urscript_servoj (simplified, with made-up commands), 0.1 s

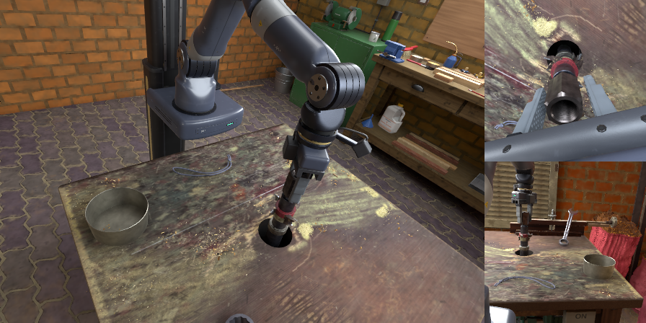R joints 11 48 55 0 77 122, 623 -106 161, 0 -1 -100, 73 -68 1, 50. Torso joints 514. Camera 822 -488 529, -54 57 -62, 62 77 16
servoj([0.1858, 0.8325, 0.9544, -0.0041, 1.3499, 2.1353])
rq_move(138)
set_torso([0.514])

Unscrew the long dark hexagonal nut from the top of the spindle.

servoj([0.1864, 0.8299, 0.9581, -0.0020, 1.3435, 2.2870])
